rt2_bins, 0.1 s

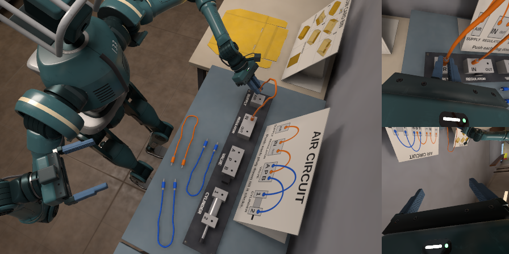R 288 -286 1266, 66 74 -13, -74 67 5, 110. L 573 294 962, 74 -14 -66, -18 -98 0, 13. Base. Camera 604 -342 1836, -22 38 -90, 91 41 -5

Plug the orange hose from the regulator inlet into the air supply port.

0 128 128 128 128 128 128 0 132 128 127 129 127 128 255 128 128 128
